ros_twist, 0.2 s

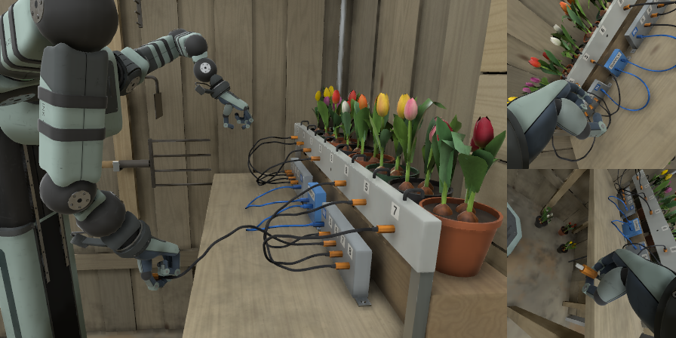R 343 -245 820, 14 -8 -99, 45 89 -1, 0, tips 13 35 90, 16 41 92, 6 38 53, -8 36 47. L 412 258 1039, 0 1 -100, -100 0 0, 13, tips 14 -22 91, 14 -57 92, 5 -37 63, -8 -34 56. Base. Camera 570 -791 1198, -10 96 -26, 99 10 -1

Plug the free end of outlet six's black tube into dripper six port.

right_twist: {linear: {x: 0.004, y: 0.057, z: 0.055}, angular: {x: 0.25, y: 0.28, z: -0.57}}
right_gripper: {position: 0.000}
right_thumb: {thumb_x: 0.000, thumb_y: 0.005, thumb_z: -0.005}
right_index: {index_x: 0.000, index_y: 0.000, index_z: 0.000}
right_middle: {middle_x: 0.000, middle_y: 0.000, middle_z: 0.000}
right_ring: {ring_x: 0.000, ring_y: 0.000, ring_z: 0.000}
left_twist: {linear: {x: 0.000, y: 0.000, z: 0.000}, angular: {x: 0.00, y: 0.00, z: 0.00}}
left_gripper: {position: 0.013}
left_thumb: {thumb_x: 0.000, thumb_y: 0.000, thumb_z: 0.000}
left_index: {index_x: 0.000, index_y: 0.000, index_z: 0.000}
left_middle: {middle_x: 0.000, middle_y: 0.000, middle_z: 0.000}
left_ring: {ring_x: 0.000, ring_y: 0.000, ring_z: 0.000}
cmd_vel: {linear: {x: 0.000, y: 0.000}, angular: {z: 0.00}}
